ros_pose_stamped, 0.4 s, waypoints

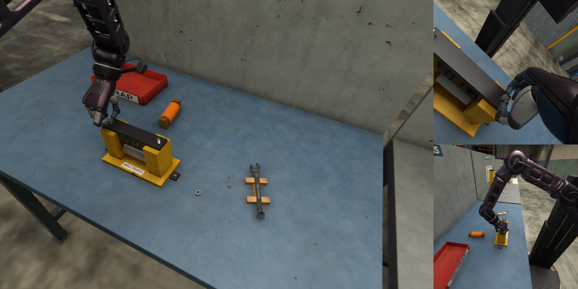R 158 -485 122, 0 -1 -100, -19 98 -1, 8, tips 14 25 90, 15 54 91, 5 36 61, -8 33 54, -18 33 48. Base. Camera -326 -208 573, 34 -60 -72, -84 -54 5
pose: {position: {x: 0.1578, y: -0.4855, z: 0.1217}, orientation: {x: -0.095, y: 0.996, z: -0.006, w: 0.000}}
gripper: {position: 0.0077}
thumb: {thumb_x: 0.0144, thumb_y: 0.0247, thumb_z: 0.0902}
index: {index_x: 0.0149, index_y: 0.0536, index_z: 0.0913}
middle: {middle_x: 0.0052, middle_y: 0.0362, middle_z: 0.0611}
ring: {ring_x: -0.0083, ring_y: 0.0334, ring_z: 0.0540}
little: {little_x: -0.0181, little_y: 0.0328, little_z: 0.0482}
base: {forward: 0.0000, left: 0.0000, turn_left: 0.000}

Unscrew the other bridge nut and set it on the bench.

pose: {position: {x: 0.1591, y: -0.4881, z: 0.1221}, orientation: {x: 0.356, y: 0.935, z: -0.003, w: 0.004}}
gripper: {position: 0.0072}
thumb: {thumb_x: 0.0139, thumb_y: 0.0245, thumb_z: 0.0902}
index: {index_x: 0.0149, index_y: 0.0534, index_z: 0.0912}
middle: {middle_x: 0.0052, middle_y: 0.0361, middle_z: 0.0620}
ring: {ring_x: -0.0085, ring_y: 0.0337, ring_z: 0.0550}
little: {little_x: -0.0177, little_y: 0.0329, little_z: 0.0493}
base: {forward: -0.0001, left: -0.0001, turn_left: -0.001}
